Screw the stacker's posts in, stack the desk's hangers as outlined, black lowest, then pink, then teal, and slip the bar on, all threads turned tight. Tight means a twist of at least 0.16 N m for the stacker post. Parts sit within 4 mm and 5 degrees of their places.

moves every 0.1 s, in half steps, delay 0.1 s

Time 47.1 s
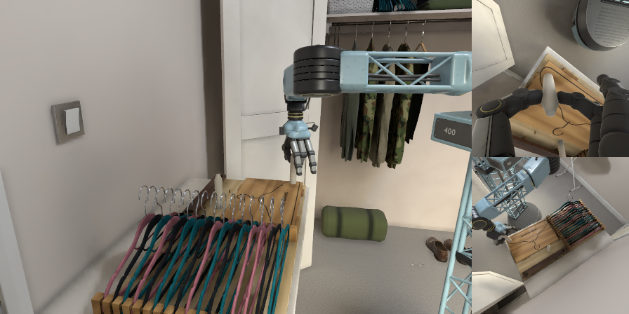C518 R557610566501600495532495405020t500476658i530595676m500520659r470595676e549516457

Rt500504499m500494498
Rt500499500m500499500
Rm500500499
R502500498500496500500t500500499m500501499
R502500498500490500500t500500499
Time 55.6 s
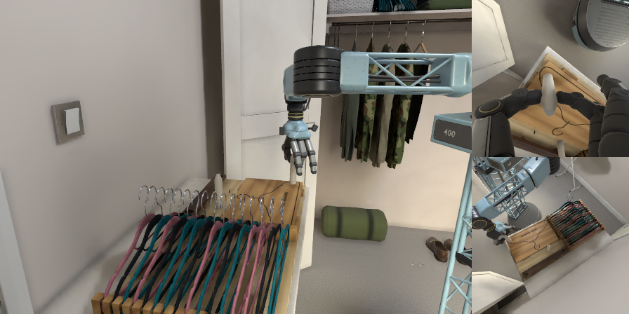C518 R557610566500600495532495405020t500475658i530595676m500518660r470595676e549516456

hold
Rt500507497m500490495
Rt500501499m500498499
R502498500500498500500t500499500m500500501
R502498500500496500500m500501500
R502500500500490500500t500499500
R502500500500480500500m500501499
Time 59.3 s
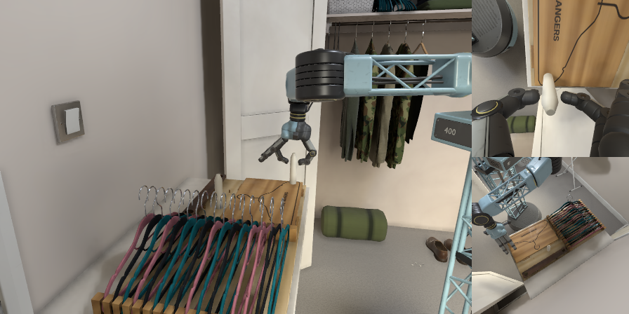C518 R556610567495600502402495518035t500469657i530624657m500528660r470624657e549519452

R502500498500420500500
R500500498500420500500t500501500m500498500e499508506
R500498500500426502500t500505500m500495500
R502500500500440500500t500508500m500492500e499508504
R500500500500464500500t500511500m500490500
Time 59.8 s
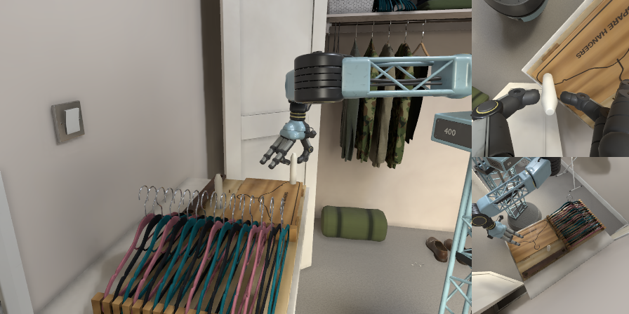C518 R556610566495600498415494448032t500471658i530624657m500526660r470624657e549520454

Rt500501499i500499500m500496498r500499500
Rt500504496i500496503m500490494r500496503
Rt500510493i500493506m500483489r500493506
Rt500512493i500492506m500482489r500492506
R500498500t500514494i500492506m500480490r500492506
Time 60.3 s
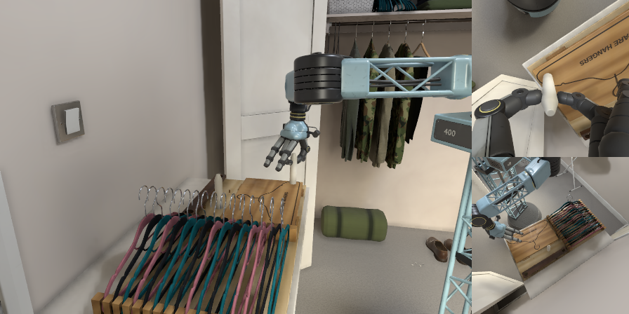C518 R557610566495600497424494435021t500475657i530621660m500520659r470621660e549520454

R500498500500504500500i500492506r500492506
R500498500500528500500t500514494i500492505r500492505
R498498500500554500500i500492505r500492505e499498494
R498498500500572500500i500492505r500492505
R498498500500580500500t500513494i500492505r500492505e501498492
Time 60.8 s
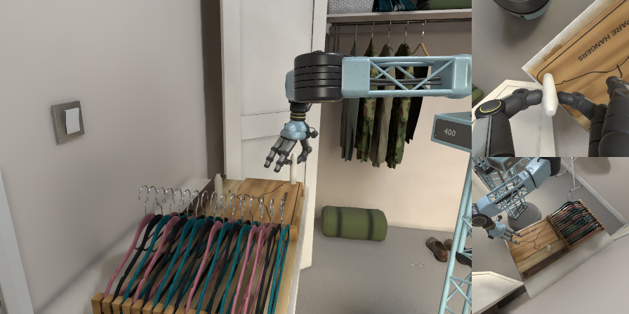C518 R557610566495600499413495451020t500476657i530607670m500520659r470607670e549520454

R498498502500582500500i500492504m500481490r500492504
R498500502500582500500e501496492
R498500502500582500500t500512494i500496501m500482490r500496501
R498498502500580500500i500497501r500497501e501498492
R501498504500580500500m500482491
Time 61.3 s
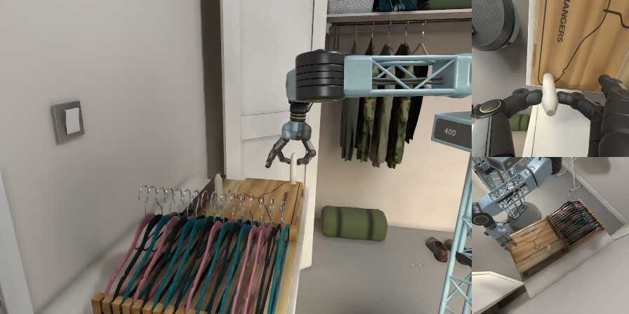C518 R556610567495600503403495523020t500476657i530597675m500519659r470597675e549518451

R501500504500580500500e500502498
R501500504498580500500
R501500504500580500500e498502498
R503500504500580500500
R503498504500580500500e500502500
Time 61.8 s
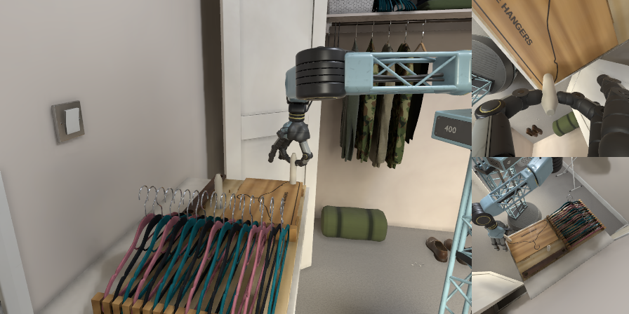C518 R557610567498600505444495582020t500476657i530595676m500519659r470595676e549518450

R503500504500580500500e500500500
R505500503500580500500e500502500
R505500503500580500500e499502508
R505500503498582500500e499502506
R504500501500582500500
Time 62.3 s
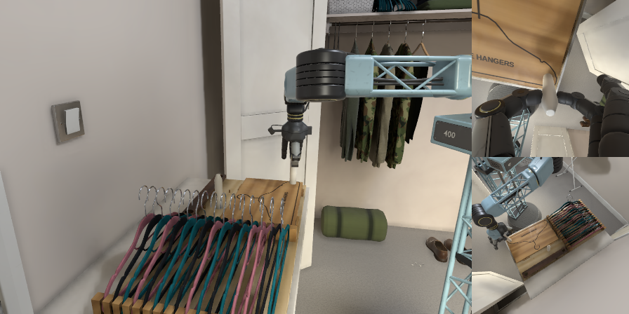C518 R557610567502600505514494599020t500476657i530595676m500519659r470595676e550518450

R506500501500580500500e499502508
R504500501498580500500e498504511
R506500501498580500500
R506500499500580500500e500500510
R506500499500582500500
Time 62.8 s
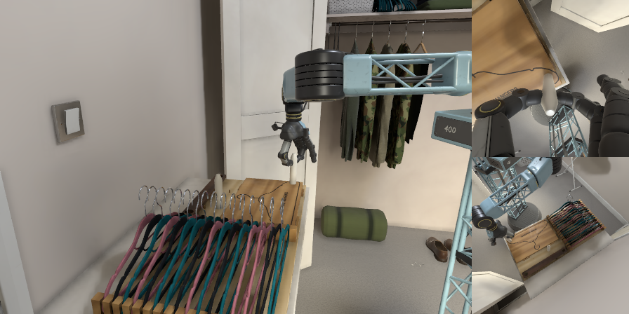C518 R557610567505600502577495564020t500475657i530595676m500519659r470595676e549518452

R506500499500584500500t500512495m500484492e499504508
R506500499498584500500
R504500497500584500500e500498510
R504500497500584500500e500502510
R504500497500584500500e500504510
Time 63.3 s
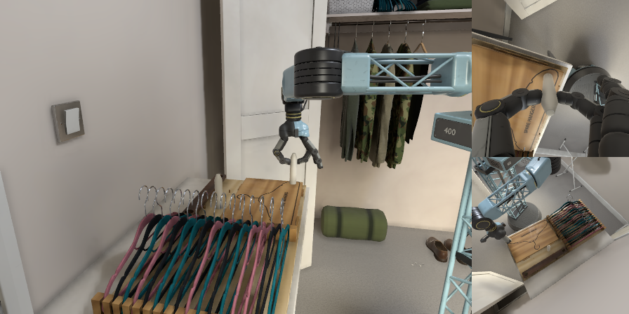C518 R558610567505600498600495493020t500475657i530595676m500519659r470595676e549517454

R504500497498584500500
R504500497498584500500e500492510
R502500498500586500500e499498506
R502500498500582500500e500500502
R502500498500572500500
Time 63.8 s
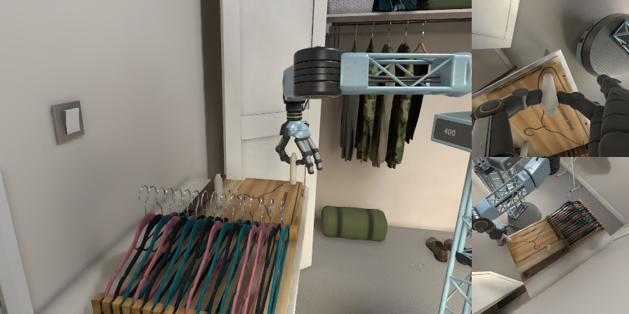C518 R557610566503600495566495425020t500475658i530595676m500519660r470595676e549517456

R502500498498552500500e500496500
R502500498500526500500m500483491
hold
hold
Rt500509496m500487493
